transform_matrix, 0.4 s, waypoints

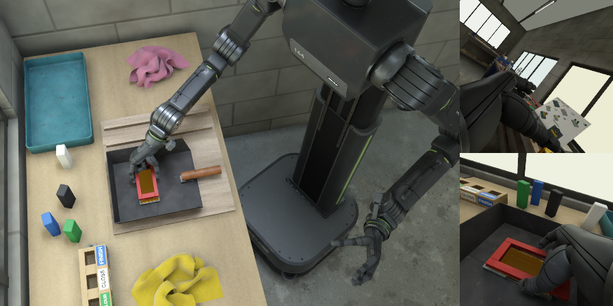R 547 -207 43, 22 43 -88, 89 -46 0, 36, tips 13 6 104, 13 72 105, 5 38 53, -8 36 47, -18 35 43. L 354 363 242, 94 -35 1, -33 -91 -26, 81, tips 13 10 103, 18 -89 104, 3 -89 105, -11 -90 102, -24 -88 86. Base. Camera 811 450 1344, -34 -37 -86, -77 64 2
right matrix: 0.401 0.890 0.216 0.547 0.781 -0.456 0.427 -0.207 0.478 -0.003 -0.878 0.043; gripper: 0.036; thumb: 0.013 0.006 0.104; index: 0.013 0.072 0.105; middle: 0.005 0.038 0.053; ring: -0.008 0.036 0.047; little: -0.018 0.035 0.043
left matrix: -0.097 -0.332 0.938 0.354 -0.245 -0.906 -0.346 0.363 0.965 -0.263 0.007 0.242; gripper: 0.081; thumb: 0.013 0.010 0.103; index: 0.018 -0.089 0.104; middle: 0.003 -0.089 0.105; ring: -0.011 -0.090 0.102; little: -0.024 -0.088 0.086
base: 0.000 0.000 0.000

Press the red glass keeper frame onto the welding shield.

right matrix: 0.408 0.890 0.202 0.553 0.794 -0.456 0.402 -0.194 0.450 -0.004 -0.893 0.042; gripper: 0.021; thumb: 0.013 0.019 0.104; index: 0.013 0.060 0.105; middle: 0.005 0.037 0.055; ring: -0.008 0.035 0.048; little: -0.018 0.033 0.044
left matrix: -0.098 -0.332 0.938 0.354 -0.245 -0.906 -0.346 0.363 0.965 -0.263 0.008 0.242
